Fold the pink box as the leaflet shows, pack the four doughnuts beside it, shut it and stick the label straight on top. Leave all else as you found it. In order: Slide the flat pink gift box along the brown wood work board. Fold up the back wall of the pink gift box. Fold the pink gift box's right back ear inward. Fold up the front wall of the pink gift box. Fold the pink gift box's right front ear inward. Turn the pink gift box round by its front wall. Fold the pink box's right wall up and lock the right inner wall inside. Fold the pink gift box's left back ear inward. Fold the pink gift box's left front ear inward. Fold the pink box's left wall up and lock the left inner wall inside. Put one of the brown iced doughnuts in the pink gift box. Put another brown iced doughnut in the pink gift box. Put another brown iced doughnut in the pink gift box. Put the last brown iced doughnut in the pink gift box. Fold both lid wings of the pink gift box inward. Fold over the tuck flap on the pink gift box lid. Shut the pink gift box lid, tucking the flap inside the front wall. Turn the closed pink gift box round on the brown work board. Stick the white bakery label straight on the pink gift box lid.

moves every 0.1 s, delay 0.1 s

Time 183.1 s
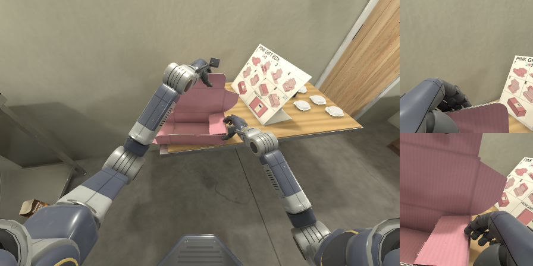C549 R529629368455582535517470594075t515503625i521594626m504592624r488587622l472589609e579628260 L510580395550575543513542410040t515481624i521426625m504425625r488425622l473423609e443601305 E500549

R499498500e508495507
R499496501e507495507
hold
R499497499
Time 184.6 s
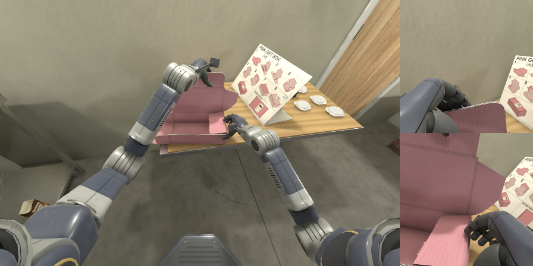C549 R529628367455583533517471594074t515503625i521594626m504591625r488587622l472589609e581627261 L510580394550576543513542410040t515481624i521426625m504425625r488425622l473423609e443601305 E500549

R499503498508500498500
R499503498507500498500
R499501499
hold
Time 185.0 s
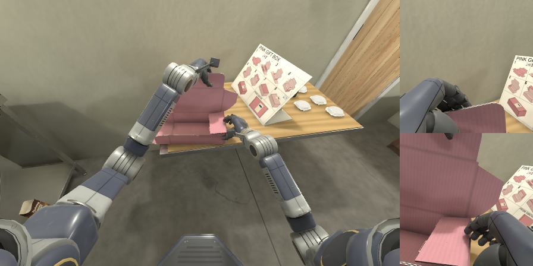C549 R529628367456581540516463591074t515503625i521594626m504591625r488587622l472589609e578629257 L510580394550576543513542410040t515481624i521426625m504425625r488425622l473423609e443601305 E500549

hold
R499502499
R499504499
R498505500
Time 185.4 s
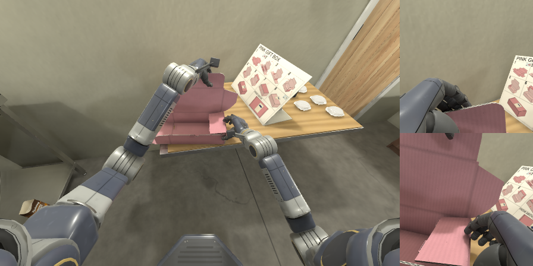C549 R529629367456580540516463591074t515503625i521594626m504592625r488587622l472589609e578629257 L510580394550576543513542410040t515481624i521426625m504425625r488425622l473423609e443601305 E500549

R497504501t500503500i500499500m500498500
R497503501t500510500i500495500m500496500
R497503501t501519499i499491500m500494500
Rt501519499i499491500
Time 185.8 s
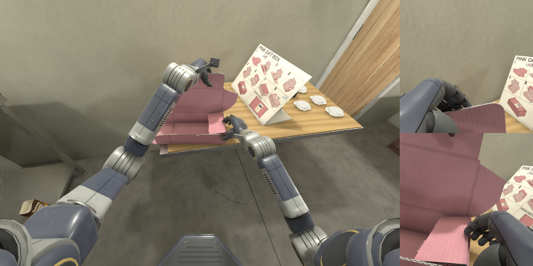C549 R529630368456580541516462591069t515507625i522592626m505590625r488587622l472589609e577629257 L510580395550575543513542410040t515481624i521426625m504425625r488425622l473423609e443601305 E500549

Rt501508500i499496501m500497501
R497504500t501504499i499497500m500496500r499497500l500497501
R496504500t501504500
R494506500t501503500m500496500
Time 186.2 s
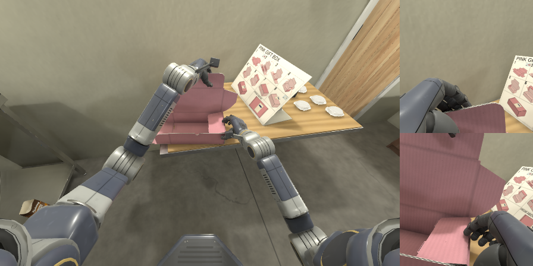C549 R528630368457580542516462591066t514509624i521590626m504590625r487586622l472587609e577630257 L510580395550575543513542410040t515481624i521426625m504425625r488425622l473423609e443601305 E500549

R494507500t501502500i500499500r500499500
Rt501501500m500497501
Rt501500500
hold
Rt501500500i499500500
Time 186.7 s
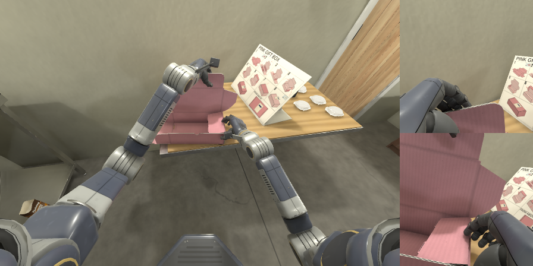C549 R528630368457580542517461591068t514507624i521590625m504590624r487584622l472586610e576630257 L510580395550575543513542410040t515481624i521426625m504425625r488425622l473423609e443601306 E500549

R495506500t501500500
R497504500t501498500i500501500m500499501r500502500l500503499 L499500502
R498502499t501495500i500502500m501502501r500507500l500506498 L499500504
R498501499t500493500i500503500m501504501r500510500l500508498
Ri500503500
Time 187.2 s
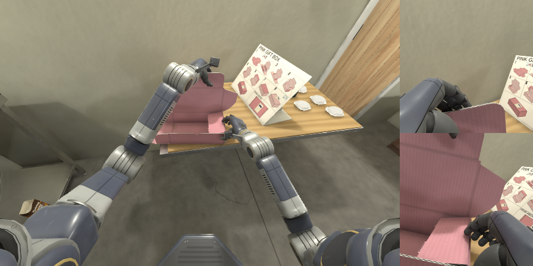C549 R528630368457580542517462591073t515504624i521592625m504591625r487589622l473590608e576630257 L510580396550576543513542410040t515481624i521426625m504425625r488425622l473423609e443601306 E500549

Rm500503501l500503499
Ri500502500
R497503500
R496505500
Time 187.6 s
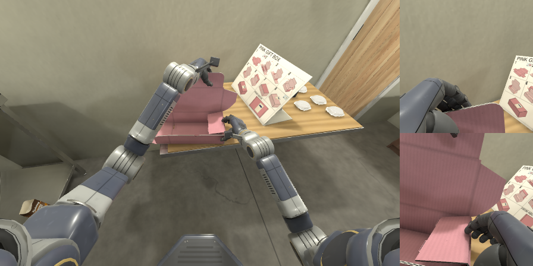C549 R528630368457580541517463591080t515500624i521595625m504595625r487594622l473593608e577629257 L510580396550575543513542410040t515481624i521426625m504425625r488425622l473423609e443600305 E500549

R496506499
Ri499499500m501499501
R497504500498499500500m501498501
Rm501497501
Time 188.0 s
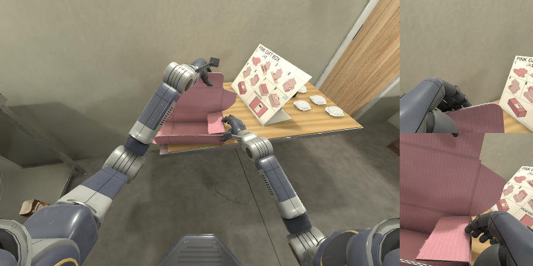C549 R527630368457580542517462591082t515500624i521596625m504597625r487595622l473593608e576630257 L510580396550575543513542410040t515481624i521426625m504425625r488425622l473423609e443601306 E500549

Ri500498500m501497501
Rt500503500i500496500m501495501r500497500l499500500
Rt500506501m500498501
Rt501518500i499491501m500494500
Rt501529498i499485501m500491500r500497500l500499500
Rt502528498i499485501
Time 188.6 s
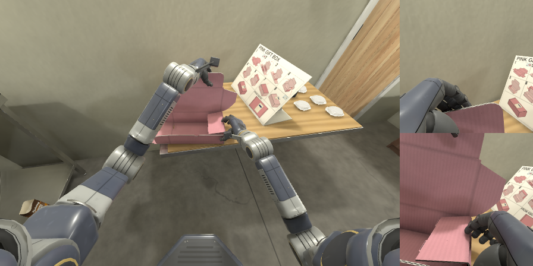C549 R527630368457580542517462591076t515504625i521594625m504596625r487592622l472591608e576630257 L510580396550576543513542410040t515481624i521426625m504425625r488425622l473423609e443601306 E500549

Rt501518498i499486500m501489500r500494500l500497501
Rt501510499i499491500m501490500l499498500
R497506500t501503500i499495500m501492501r500496500 L499500500
R496507500t501502500i498497500l499501499
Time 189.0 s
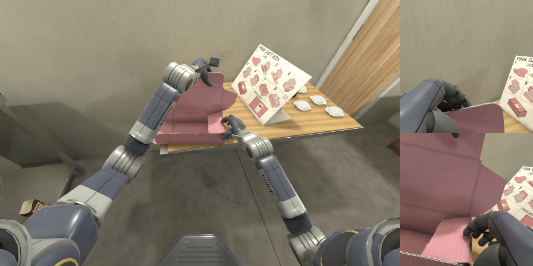C549 R527630368457580542517462591066t514512625i522589626m503596625r487586622l473586610e576630257 L510580396550575543513542410040t515481624i521426625m504425625r488425622l473423609e443601306 E500549

Rt501502500
Rt501501500i499498500m501493501
Rt501500500
Rt500499500i499499500m501494501
hold
Rt500497500i499501500m501495501r500502500l499505498
Rt500494500i499503500m501497501r500507500l500507498
Rt500492500i499505500m501498501r500509500l500509497
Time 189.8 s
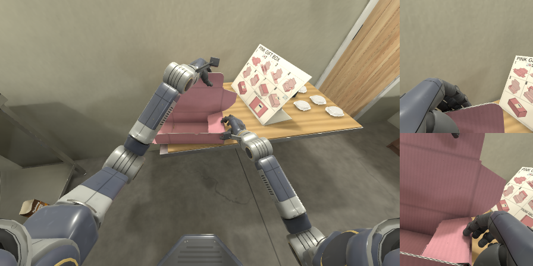C549 R527630368457580542517461591069t515508625i522589626m503596625r487585622l473584611e575630257 L510580396550575543513542410040t515481624i521426625m504425625r488425622l473423609e443601306 E500549

Rt500493500r500507500
Ri499504500m501497501l499507497
hold
Ri499502499m501496501
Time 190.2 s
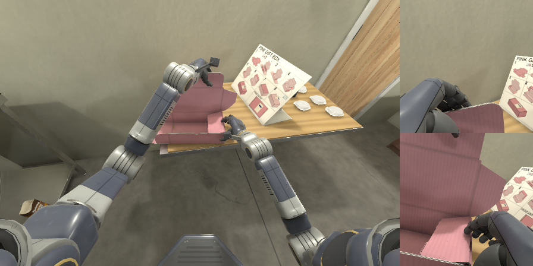C549 R527630368457580542517461590080t514500625i522594626m503596625r487594622l474590609e575630257 L510580396550576543513542410040t515481624i521426625m504425625r488425622l473423609e443600306 E500549

Ri499500499
Rm502496501
hold
Rm501495502
hold
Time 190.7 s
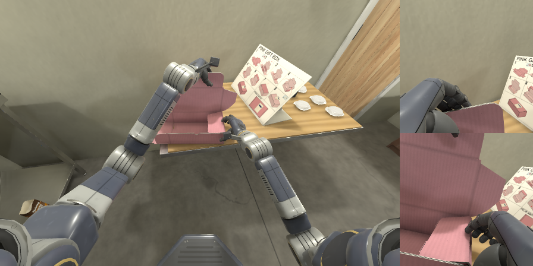C549 R527631368457580542517461590081t514499625i521595625m504596625r487594622l473592608e575630257 L510580396550576543513542410040t515481624i521426625m504425625r488425622l473423609e443601306 E500549

R495506500497499500500i499499501m501494502
R493505500497503500500
R491504500497508500500i499498501
R490503501497510500500m501494501
R491502501498510501500
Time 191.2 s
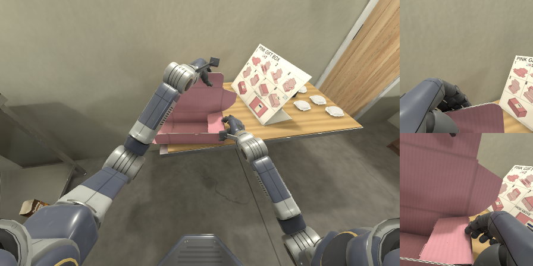C549 R526630369461580546525462589081t514499625i521594626m504595626r487594622l473592608e572631257 L510580396550576543513542410040t515481624i521426625m504425625r488425622l473423609e443601306 E500549

R494502501498506501500i500499500
R496503500
R495505499i500500499
R494507499
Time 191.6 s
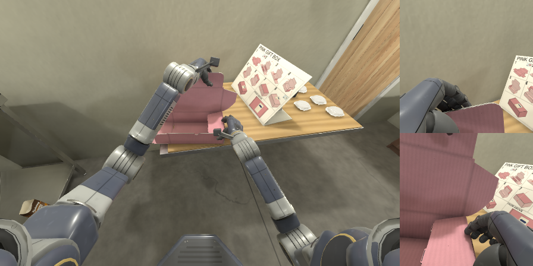C549 R525630369465580548533462587079t514499625i521593626m504594626r487594622l473592608e570631258 L510580396550576543513542410040t515481624i521426625m504425625r488425622l473423609e443600306 E500549

R494508499
R494507499498499500500
hold
hold
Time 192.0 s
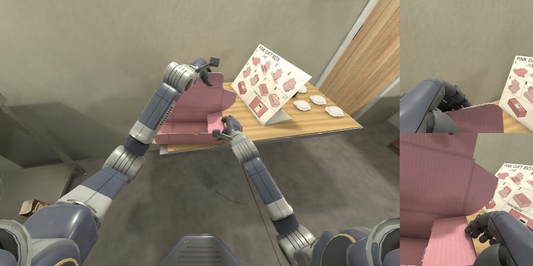C549 R525630369465580549533461586081t514499625i521594625m504595625r487594622l473592608e569632258 L510580396550575543513542410040t515481624i521426625m504425625r488425622l473423609e443601306 E500549

L493491503
Ri500499501m500493501 L487482506
L485477507
L485479504500501501500t500496500i500505500m500504500r500505500l500504500
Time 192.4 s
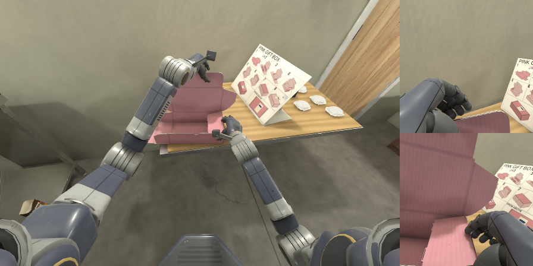C549 R525630369466580549533461586081t514499625i521595625m504595625r487594622l473592608e569632258 L507575398550576543513542410040t515481624i521426625m504425625r488425622l473423609e442598307 E500549

Rm500492500 L485484492501507502500t500495500m500505500l500505500
L484490478503513502500t500495500i500505500m500505500r500505500l500505500
L479495465503516502500t500496500i500506500m500505500r500505500l500505500e471514487
L477502458503517503500t500496500i500505500m500505500r500505500l500505500e470518482
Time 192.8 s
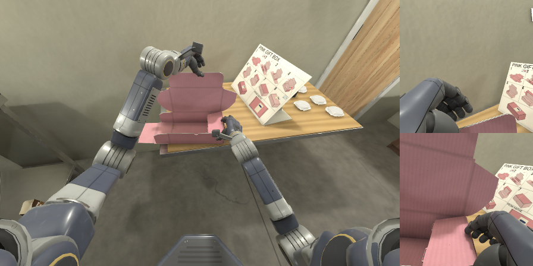C549 R525630369465580549533461586081t514499625i521594626m504595625r487594622l473592608e569632258 L500569392553576538500545411030t515476624i521431626m504431625r488430622l473429609e437597307 E500549

L482520464503517503500t500496500i500506500m500505500r500505500l500505500e476525476
Rm501491501 L489540476503516503500t500495500i500506500m500505500r500506500l500505500e484531471
Ri500498500 L495552487503516503500t500495500i500506500m500505500r500506500l500505500
L498555494502517502500t500495500i500506500m500505500r500506500l500505500
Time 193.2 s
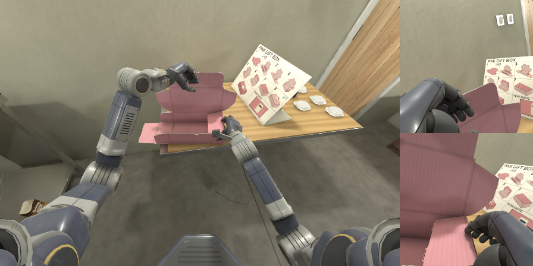C549 R525631369465580549533461586081t514499625i521594626m503595625r487594622l473592608e569632258 L494580378557577529477549416018t515471624i521439626m504437625r488438622l473435609e427607298 E500549

Rm501490501 L501555498502517502500t500495500i500506500m500505500r500506500l500505500
L505554500503516503500t500495500i500506500m500505500r500506500l500505500
L512553501504516503500t500495500i500506500m500505500r500506500l500505500
L518551502504517503500t500495500m500506500r500505500l500505500
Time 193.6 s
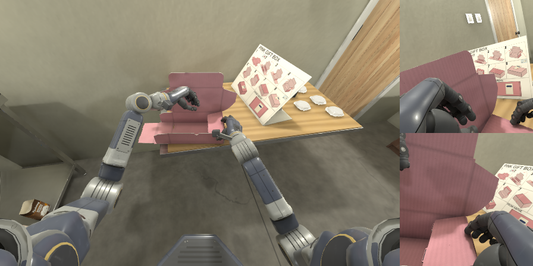C549 R525631369466580549533461586080t514499625i521594625m504595625r487594622l473592608e569632258 L496604377560578517455550426005t515465625i521446626m504443626r488445622l473441609e427616289 E500549

L524548503503517503500t500495500i500503499m500505500l500505500
Rm502490502 L528544504503516504500t500495500
L525535505504516504500t500494498i500504499m500502499
Ri499499500m501489501 L518525504504515503500t502481492i499511496m501505497
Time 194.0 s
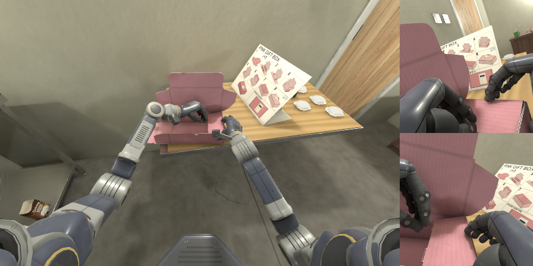C549 R525630369466580550533461586080t514499625i521594625m504595625r487594622l473592608e569632258 L507625378559581506436551442000t515460625i521448626m504449626r488449622l473447609e432616291 E500549

L508512502502509501500t503477489i498514494m501506497
L502503501t502486494i498509496m500503498
Lt504475487i498517492m500507497
R495507499 Lt507462475i499526486m501511494
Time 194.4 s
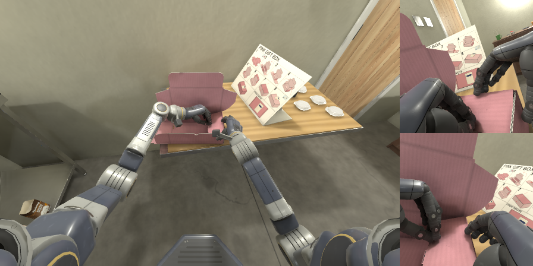C549 R525630369466580550533461586080t514499625i521593625m504594626r487594622l473592608e569632258 L510629379558581501429551451000t514456623i520448626m504451624r488449622l473447609e437612296 E500549

L499502499
R494507499 L501514500t507466477
R493507499 L503525501t508468479m503509495
L508526500
